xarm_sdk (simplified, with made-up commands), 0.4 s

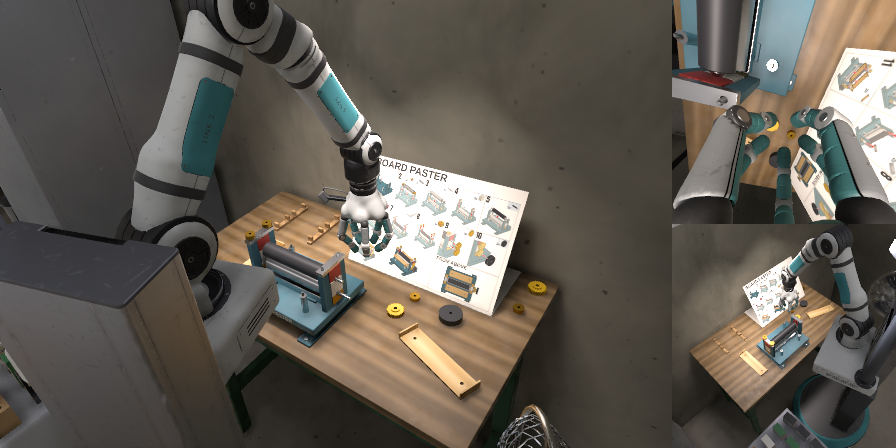R 475 -167 169, 0 1 -100, 57 -82 -1, 38, tips 0 -27 147, 25 -8 147, 16 21 147, -16 22 146, -26 -8 146. Base. Camera -377 -472 841, 76 34 -56, 35 -93 -9
arm.set_servo_cartesian([474.7, -166.9, 169.1, -179.6, -0.3, 34.8])
arm.set_gripper_position(203)
arm.move_thumb(0.0, -27.1, 147.0)
arm.move_index(25.4, -8.4, 146.7)
arm.move_middle(15.7, 21.5, 146.6)
arm.move_ring(-15.8, 21.8, 146.5)
arm.move_little(-25.7, -8.0, 146.5)
base.move(0.0, 0.0, 0.0)

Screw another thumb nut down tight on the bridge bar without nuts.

arm.set_servo_cartesian([489.3, -259.8, 112.3, -180.0, -0.1, 66.0])
arm.move_thumb(0.0, -27.5, 147.1)
arm.move_index(25.4, -8.7, 146.8)
arm.move_middle(16.1, 21.2, 146.6)
arm.move_ring(-15.9, 21.8, 146.4)
arm.move_little(-25.8, -7.7, 146.4)
